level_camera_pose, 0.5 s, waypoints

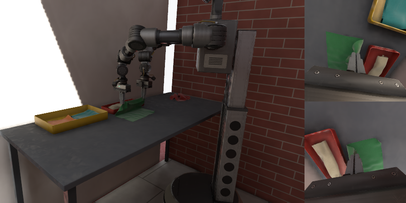R -49 352 1498, -4 100 -2, 80 1 -60, 2. L -179 352 1327, 1 100 3, -80 -1 60, 1. Base. Camera 448, 1 25 97, 100 -4 0
R488588625496600498580501440002 L455588582501600503420499560001 B500500500

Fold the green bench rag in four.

R494594620492600501583507444000 L464594576497600507418493556000
